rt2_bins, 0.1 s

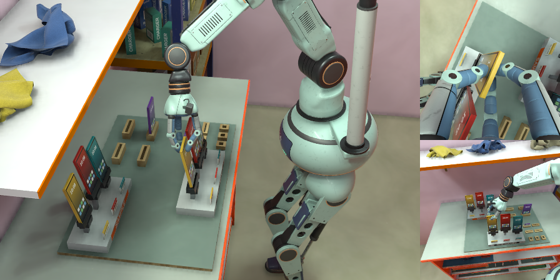R 456 289 236, 0 51 -86, 95 -26 -16, 9, tips 0 -11 147, 11 7 147, -11 8 147. Base. Camera 514 1472 1231, -9 -77 -63, -99 11 0

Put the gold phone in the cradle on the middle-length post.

0 128 128 126 128 128 128 255 128 128 128 128 128 128 128 128 128 128 128 128
